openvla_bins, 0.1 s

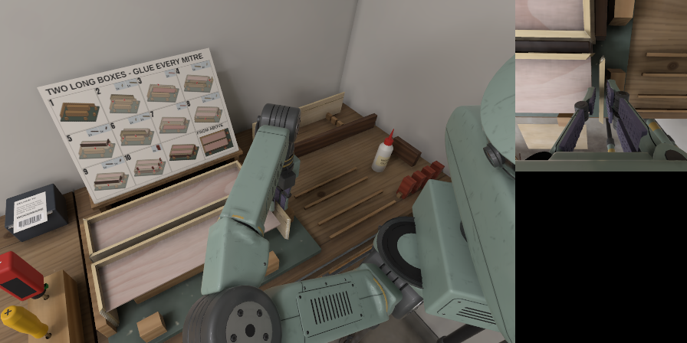R 48 79 731, 1 70 72, 86 -37 34, 17. Base. Camera 693, -1 -70 -71

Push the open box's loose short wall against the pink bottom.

128 128 128 128 129 129 0 128 128 128
